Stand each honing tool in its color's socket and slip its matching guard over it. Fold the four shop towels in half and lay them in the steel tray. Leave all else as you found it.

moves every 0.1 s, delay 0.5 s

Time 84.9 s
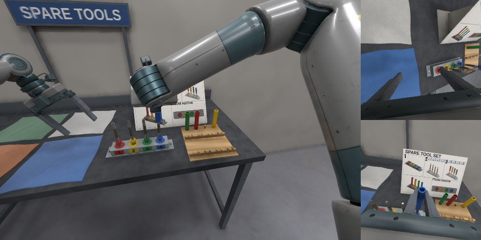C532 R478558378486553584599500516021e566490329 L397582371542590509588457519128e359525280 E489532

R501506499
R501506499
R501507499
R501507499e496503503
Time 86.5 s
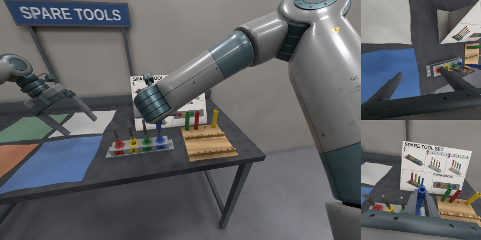C532 R478569378486553584599500516021e562495333 L397582371542590509588457519128e359525280 E489532

R501506499
R501506499
R501507499
R502507499
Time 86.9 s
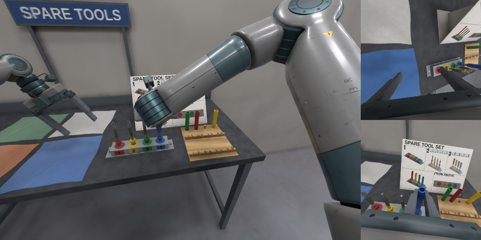C532 R478571378486553584599500516021e562496334 L397582371542590509588457519128e359525280 E489532

R502507499
R502506499
R501506499
R501506499
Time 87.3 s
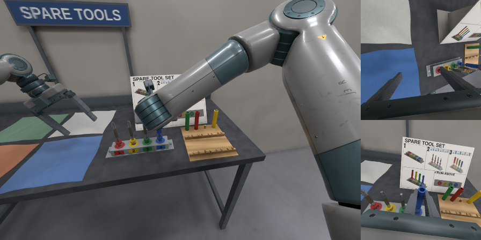C532 R478573378486553584599500516021e561498335 L397582371542590509588457519128e359525280 E489532

R501506499
R501507499
R501505499
R501503499
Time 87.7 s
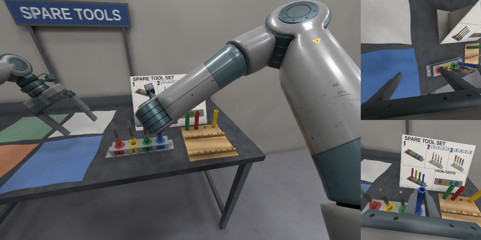C532 R478576378486553584599500516021e560499336 L397582371542590509588457519128e359525280 E489532

hold
hold
hold
R501500500500500500510
